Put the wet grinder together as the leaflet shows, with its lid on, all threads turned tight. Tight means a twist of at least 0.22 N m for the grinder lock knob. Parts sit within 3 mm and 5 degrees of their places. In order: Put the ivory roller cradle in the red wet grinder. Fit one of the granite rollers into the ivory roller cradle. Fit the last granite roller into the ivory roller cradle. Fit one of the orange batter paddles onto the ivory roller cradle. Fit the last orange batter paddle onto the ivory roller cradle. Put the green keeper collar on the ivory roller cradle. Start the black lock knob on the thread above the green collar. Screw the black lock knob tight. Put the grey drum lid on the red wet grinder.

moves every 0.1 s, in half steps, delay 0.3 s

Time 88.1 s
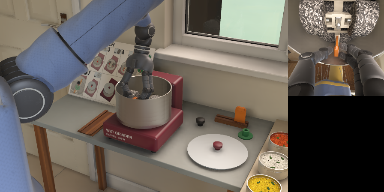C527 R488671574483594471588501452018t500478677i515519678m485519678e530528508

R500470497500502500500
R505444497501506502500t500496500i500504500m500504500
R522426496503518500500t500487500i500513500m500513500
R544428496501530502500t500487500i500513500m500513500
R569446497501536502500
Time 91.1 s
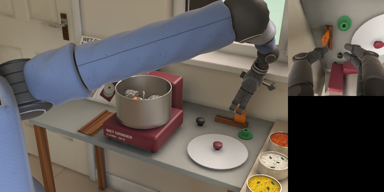C527 R593686589476593527451512414047t500464677i515534678m485534678e557564473

hold
hold
hold
R498498501
hold
hold
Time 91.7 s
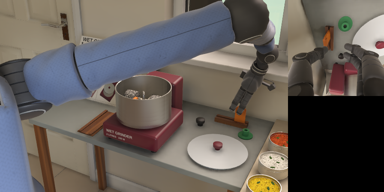C527 R594686589477593527451513414047t500464677i515534678m485534678e557564473

hold
R505508511500498500500
R514520527
R518528536500498500500
R517528534
R510526520
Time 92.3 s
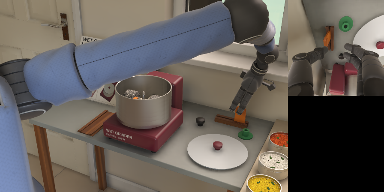C527 R594687590477593527451513414047t500464677i515534678m485534678e557565475

R501526504
R499514496
hold
hold
Rt500504500i500497500m500496500
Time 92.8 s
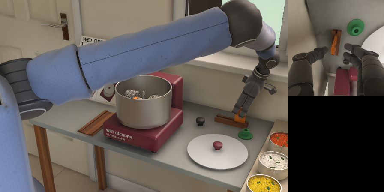C527 R598695597476593527452512413047t500464677i515534678m485534678e557571485

Rt500505500i500496500m500495500
Rt500505500i500496500
Rt500505500i500496500m500495500
Rt500505500i500496500m500495500
Rt500505500i500496500m500495500
